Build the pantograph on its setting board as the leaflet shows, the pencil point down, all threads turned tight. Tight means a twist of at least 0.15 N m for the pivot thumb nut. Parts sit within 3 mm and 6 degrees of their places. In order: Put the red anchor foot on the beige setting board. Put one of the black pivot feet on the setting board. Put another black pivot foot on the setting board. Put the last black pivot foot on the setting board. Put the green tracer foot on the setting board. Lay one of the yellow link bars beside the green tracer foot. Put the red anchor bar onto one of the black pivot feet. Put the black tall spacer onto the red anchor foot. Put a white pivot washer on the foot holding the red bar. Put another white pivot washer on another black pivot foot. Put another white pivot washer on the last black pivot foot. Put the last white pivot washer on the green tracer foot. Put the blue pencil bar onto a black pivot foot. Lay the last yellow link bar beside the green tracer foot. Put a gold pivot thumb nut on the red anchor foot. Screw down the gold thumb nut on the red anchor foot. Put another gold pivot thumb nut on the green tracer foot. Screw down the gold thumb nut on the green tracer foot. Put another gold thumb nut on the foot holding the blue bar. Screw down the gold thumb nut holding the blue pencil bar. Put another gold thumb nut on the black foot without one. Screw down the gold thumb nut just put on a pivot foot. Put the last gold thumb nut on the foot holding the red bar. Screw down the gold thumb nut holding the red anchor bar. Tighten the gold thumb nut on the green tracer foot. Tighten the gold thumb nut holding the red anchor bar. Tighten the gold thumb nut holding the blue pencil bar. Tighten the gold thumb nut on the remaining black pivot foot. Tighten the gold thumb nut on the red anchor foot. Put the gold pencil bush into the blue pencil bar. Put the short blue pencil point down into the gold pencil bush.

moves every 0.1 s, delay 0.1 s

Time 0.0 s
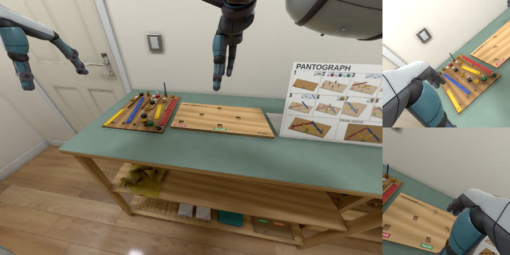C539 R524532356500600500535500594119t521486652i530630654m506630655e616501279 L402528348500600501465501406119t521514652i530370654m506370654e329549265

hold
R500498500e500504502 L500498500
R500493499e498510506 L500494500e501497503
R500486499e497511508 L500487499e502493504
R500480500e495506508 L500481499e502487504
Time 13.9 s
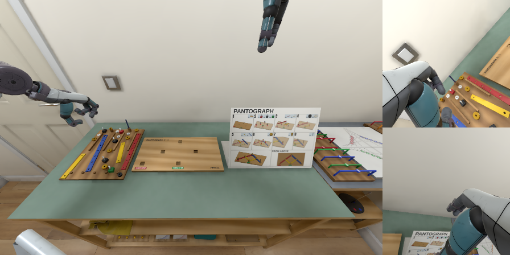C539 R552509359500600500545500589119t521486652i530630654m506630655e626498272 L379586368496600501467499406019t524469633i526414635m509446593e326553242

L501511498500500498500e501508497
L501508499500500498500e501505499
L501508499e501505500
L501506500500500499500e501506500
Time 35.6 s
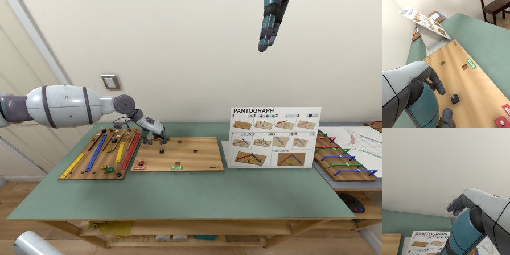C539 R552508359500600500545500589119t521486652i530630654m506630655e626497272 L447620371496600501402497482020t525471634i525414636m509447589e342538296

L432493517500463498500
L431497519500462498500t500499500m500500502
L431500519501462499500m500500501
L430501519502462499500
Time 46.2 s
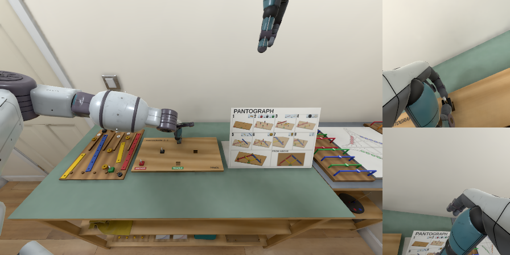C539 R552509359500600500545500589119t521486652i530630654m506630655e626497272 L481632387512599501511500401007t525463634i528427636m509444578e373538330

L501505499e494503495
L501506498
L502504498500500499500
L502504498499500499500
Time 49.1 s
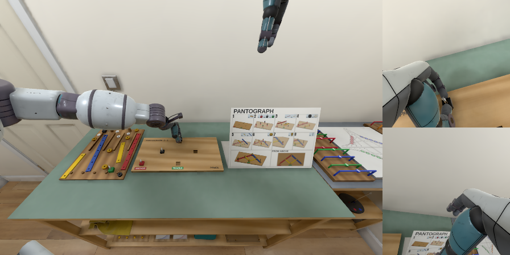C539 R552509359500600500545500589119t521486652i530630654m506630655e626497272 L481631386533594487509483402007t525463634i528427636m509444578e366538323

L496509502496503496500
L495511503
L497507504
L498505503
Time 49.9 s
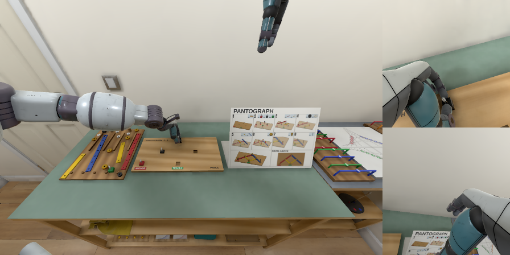C539 R552509359500600500545500589119t521486652i530630654m506630655e626497272 L480635388534593484506481402007t526463634i528428636m509444578e365539323

L500502500504500503500
L500502500504500504500
L500501501504500504500
L500502500504499504500
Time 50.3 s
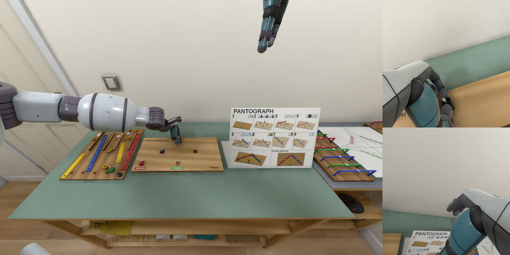C539 R552509359500600500545500589119t521486652i530630654m506630655e626497272 L480635388530595489506486401007t526464634i528428636m509444578e366540324

L500502500504499504500
L501502500504500504500
L501502500504500504500
L501501500504500504500
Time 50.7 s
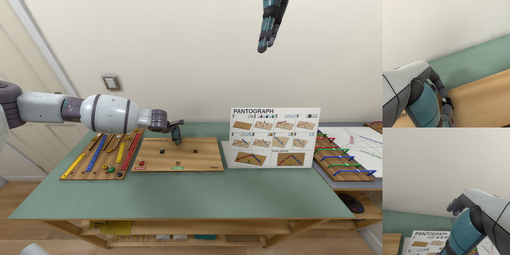C539 R552509359500600500545500589119t521486652i530630654m506630655e626497272 L480636387525597494507492401007t525464634i528428636m509444578e368540325

L501501500503500504500
L500501500502500503500
L500501500
hold
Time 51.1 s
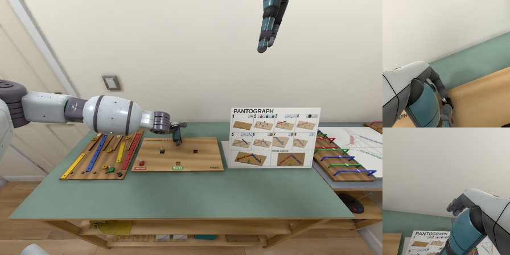C539 R552509359500600500545500589119t521486652i530630654m506630655e626497272 L480636387521598498508496400007t525464634i528428636m509444578e369541326

hold
hold
Lt501492497i500507497
L500500500500499500500t500501500i500501500
Li500499500
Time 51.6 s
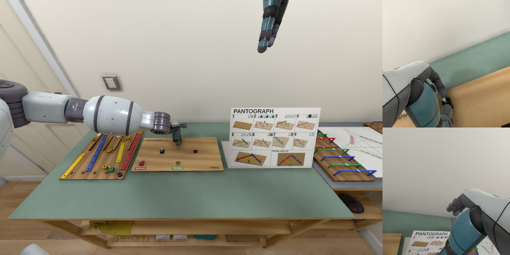C539 R552509359500600500545500589119t521486652i530630654m506630655e626497272 L480636387521598498508496400007t525464634i528428636m509444578e369541326

L500500500500500500500t500501500
L500500500t500501500i500498500
L500498500t499503500i499494500m500501505e502497501
L500487500t499505499i498491499m500501507e499491499
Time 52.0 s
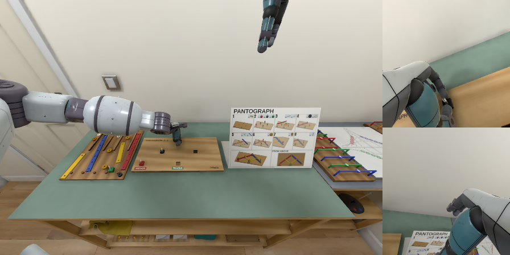C539 R552509359500600500545500589119t521486652i530630654m506630655e626497272 L480636387521598498508496400009t525465634i528427636m509444578e369540326

L498473500t499507499i498489499m500500507
L489458502500500501500m500500508
L477452504t500501500m500500507
L460456507500500502500t500498500m500501506e469488470
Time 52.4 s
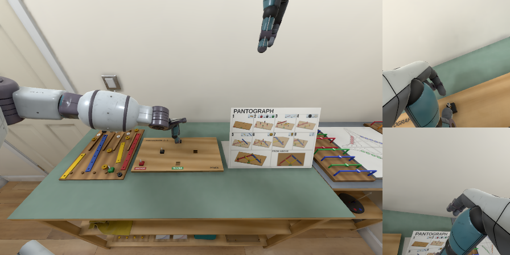C539 R552509359500600500545500589119t521486652i530630654m506630655e626497272 L477624388520598498508497400021t524472633i526415635m509445588e364535322

L446468509500499503500i499499500e466493465
L436481511500498503500m500500502e464501460
L432492512500498503500e464508458
L430496514500498503500e468510458
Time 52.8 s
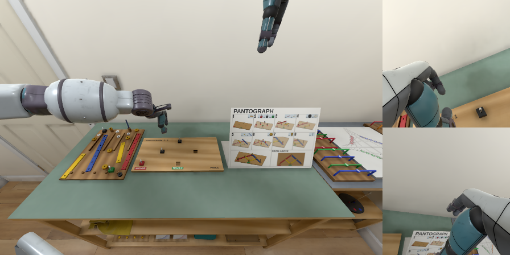C539 R552509359500600500545500589119t521486652i530630654m506630655e626497272 L456613391517599499510497401019t524470633i525414635m509446593e349535306

L430500513500499504500e472510461
L429499513501499504500
L429501513500498504500
L429500513500498504500
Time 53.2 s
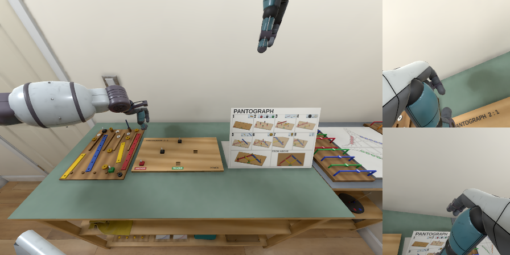C539 R552509359500600500545500589119t521486652i530630654m506630655e626498272 L427612396512599500512498401019t524469633i525414635m509446593e339539291

L430500513500498504500
L430500513501498504500
L430500513501498503500
L429500513501498504500
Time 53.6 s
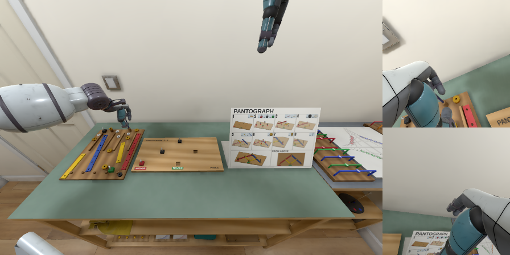C539 R552509359500600500545500589119t521486652i530630654m506630655e626497272 L399612402507600500514499401019t524469633i525414635m509446593e334542279

L429500513501498504500e494507482
L431504513500498504500e496507486
L433508513500499504500e498506492
L439517512501499503500
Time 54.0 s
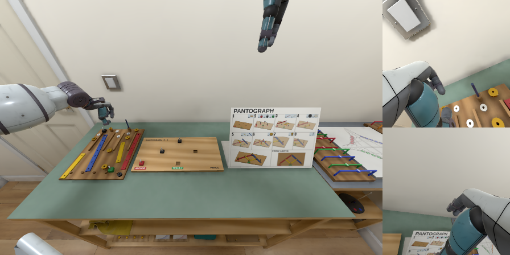C539 R552509359500600500545500589119t521486652i530630654m506630655e626497272 L370613406502600500517500401019t524469633i525414635m509446593e332544274

L447528509501498503500
L466534505
L485530504
L497519501
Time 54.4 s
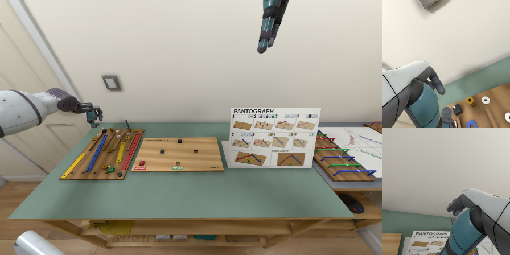C539 R552509359500600500545500589119t521486652i530630654m506630655e626497272 L352624410500600501518501402019t524469633i525414635m509446593e332545275

L500508500500500501500
hold
hold
hold
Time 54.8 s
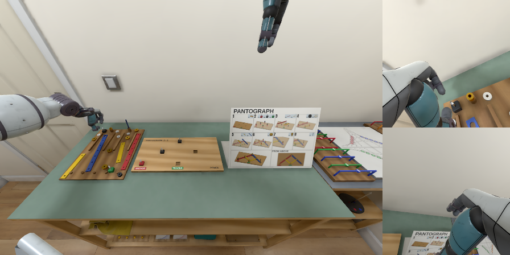C539 R552509359500600500545500589119t521486652i530630654m506630655e626497272 L351627410499600501518501402019t524469633i525414635m509446593e332544275

L503511500
L506521500501501501500
L506525500
L503519501
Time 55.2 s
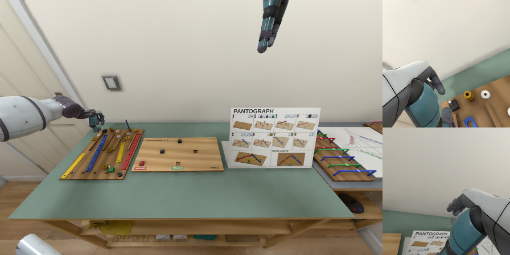C539 R552509359500600500545500589119t521486652i530630654m506630655e626497272 L353632410498600501517502402019t524469633i525414635m509446593e333544277

L501510500
L500504499
hold
hold
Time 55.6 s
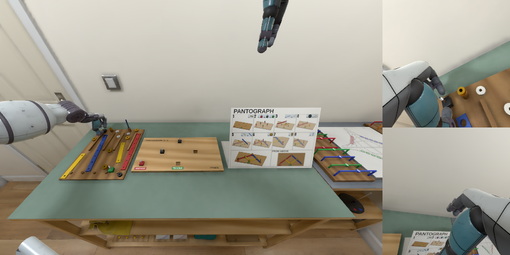C539 R552509359500600500545500589119t521486652i530630654m506630655e626497272 L353636410498600502517502402019t524469633i525414635m509446593e333544278

hold
Lt500497500i501504500
Lt500495500i501505500
Li501505500
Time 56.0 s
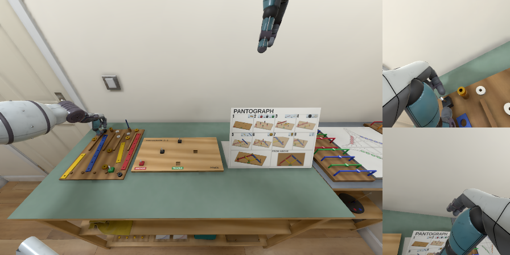C539 R552509359500600500545500589119t521486652i530630654m506630655e626497272 L353636410498600502517502402016t524467633i526417635m509446593e333544278

Li501505500
Li500505500
Lt500499500i500505500
Lt500498500i500505500
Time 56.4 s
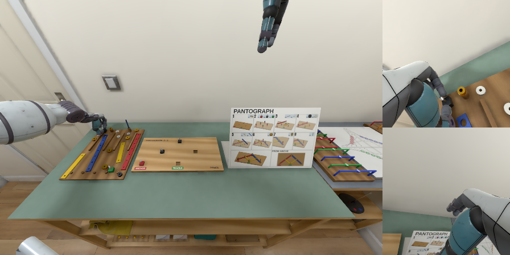C539 R552509359500600500545500589119t521486652i530630654m506630655e626497272 L353636410498600502517502402010t524464633i526423635m509446593e333544278

Lt500497500i501505500
Lt500496500i501505500
Lt500501500i500501500
Lt500496498i500505497m500500498
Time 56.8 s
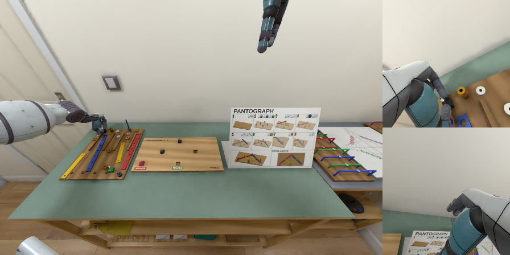C539 R552509359500600500545500589119t521486652i530630654m506630655e626497272 L353636410498600502517502402007t524463634i527426636m509446593e333544278

Lt501490495i502509494m500501496
Lt501486494i502513493
Lm500500496
Lt502484493i503514493m500500496
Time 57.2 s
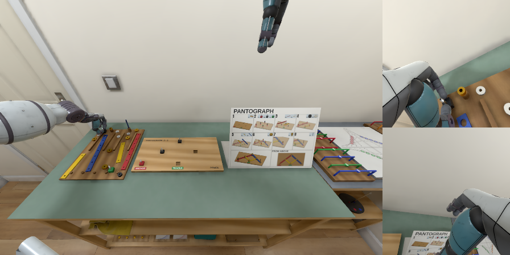C539 R552509359500600500545500589119t521486652i530630654m506630655e626497272 L353636410498600502517502402006t524463634i527427635m509446589e333544278

Lm500500496
Lm500500496
hold
Lm500500496
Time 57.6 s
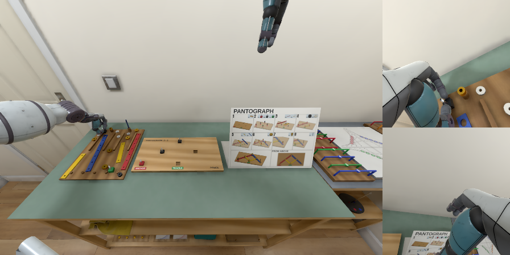C539 R552509359500600500545500589119t521486652i530630654m506630655e626497272 L353636410498600502517502402006t524463634i528427636m509446584e333544278

L500498500
L500487500m500500497
L502472500m500499498
L511457497499500499500
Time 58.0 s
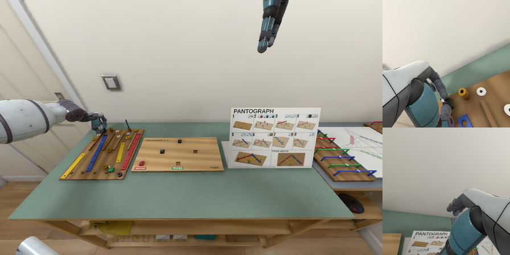C539 R552509359500600500545500589119t521486652i530630654m506630655e626497272 L353631410498600502517502402006t524463634i528427636m509446580e333544276

L523450494m500498498e497502489
L539454489499501499500e498503493
L551465486498501499500e500502499
L562479483497501498500
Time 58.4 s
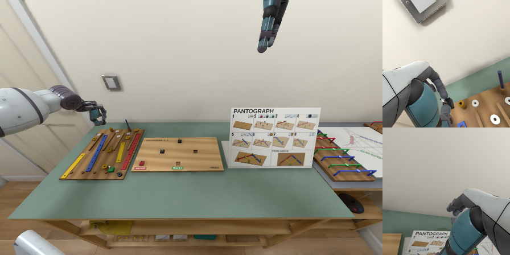C539 R552509359500600500545500589119t521486652i530630654m506630655e626497272 L367613406500600501517501401007t524463634i528427636m509444578e331545273

L567491481497501498500
L570498480497502498500
L570500480497502498500
L570500480497501498500
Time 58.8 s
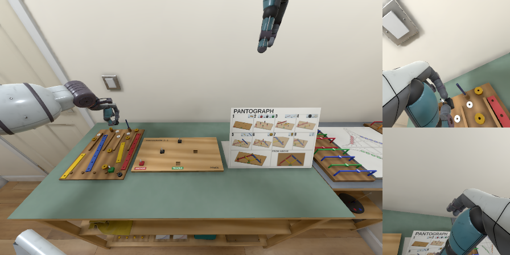C539 R552509359500600500545500589119t521486652i530630654m506630655e626497272 L394611398502600497515497401007t524463634i528427636m509444578e333543278

L570500480497501497500
L570500481
L570500481497502498500e516490533
L570500480497502498500e519488537
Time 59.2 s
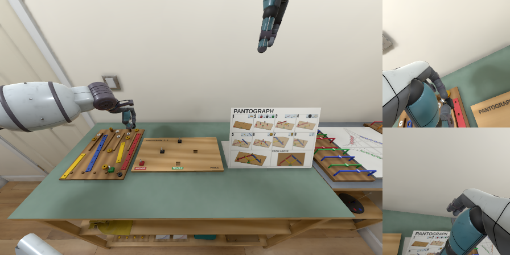C539 R552509359500600500545500589119t521486652i530630654m506630655e626497272 L422611391505600495514494401007t524463634i528427636m509444578e339540290

L569501480497502497500t504484493i501513493e523485539
L569501481
L569499481498501498500
L570500480497501498500e536486545
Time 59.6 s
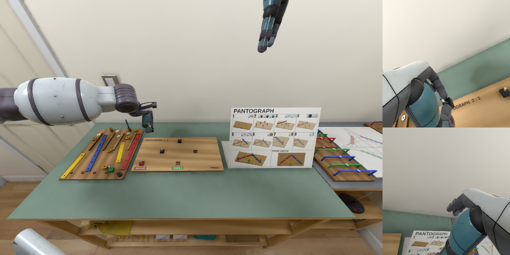C539 R552509359500600500545500589119t521486652i530630654m506630655e626497272 L450611383507599492512491401008t526463634i527427636m509444578e349534306

L569500480497502498500e539486544
L569500481497502498500e543486544
L569503481497501498500e546490543
L567508481498501497500e550494541
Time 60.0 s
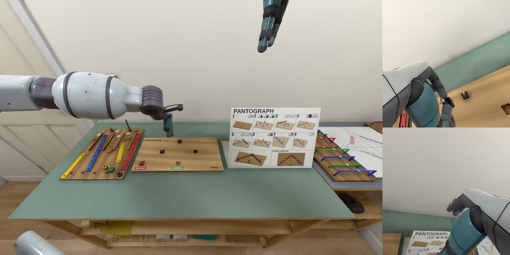C539 R552509359500600499545500589119t521486652i530630654m506630655e626497272 L478611375510599487509487401007t526463634i527427636m509444578e366529323

L563515483498501497500e549498537
L552530484498501498500e545508532
L540537490499501499500e540514526
L522541493499501499500e525517516
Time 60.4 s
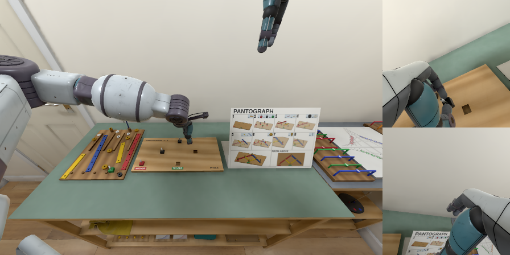C539 R552509359500600500545500589119t521486652i530630654m506630655e626497272 L500621369512598485508484402007t526463634i527427636m509444578e385531337

L509532498
L501517500
L499507500
L499500500
